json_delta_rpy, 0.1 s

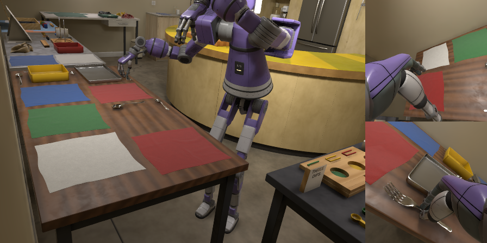R 212 -674 896, 0 0 -100, 92 -40 0, 4, tips 15 35 126, 21 54 126, 4 54 126, -13 51 122. L 482 -53 1231, 0 0 -100, -100 0 0, 96, tips 15 12 123, 21 -106 124, 4 -106 125, -13 -107 122. Base. Camera 1465 618 1409, -76 -50 -41, -58 81 8

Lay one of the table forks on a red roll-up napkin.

{"right": {"position": {"x": 0.1, "y": 0.1, "z": 1.8}, "grip": 0.00, "thumb": {"thumb_x": 1.0, "thumb_y": 9.9, "thumb_z": -4.1}, "index": {"index_x": -0.9, "index_y": -5.4, "index_z": -1.9}, "middle": {"middle_x": 0.0, "middle_y": -3.2, "middle_z": -0.8}}}
